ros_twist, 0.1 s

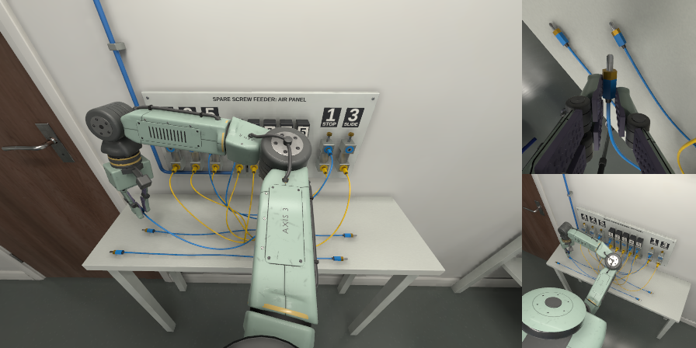R 616 333 146, -8 10 -99, 78 -62 -13, 11. Base. Head 0 38. Camera 242 0 556, 79 0 -61, 0 -100 0

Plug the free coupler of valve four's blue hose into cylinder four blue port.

twist: {linear: {x: 0.071, y: -0.071, z: 0.195}, angular: {x: -0.18, y: -0.14, z: -1.17}}
gripper: {position: 0.000}
cmd_vel: {linear: {x: 0.000, y: 0.000}, angular: {z: 0.00}}
head: {pan: 0.00, tilt: 0.00}
